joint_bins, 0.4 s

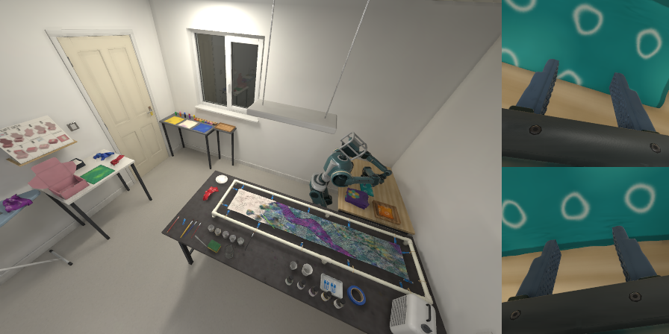R joints 95 -17 -108 76 -97 71 90, 413 176 862, 28 3 -96, 11 -99 0, 56. L joints 88 32 -100 69 104 -91 -137, 511 204 859, -28 -3 -96, -12 99 0, 55. Torso joints 355. Base. Camera -397 -1627 2221, -24 71 -66, 93 37 6

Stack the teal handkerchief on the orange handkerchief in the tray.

117 116 121 106 126 127 135 129 120 119 127 121 120 132 115 127 128 128 128 128
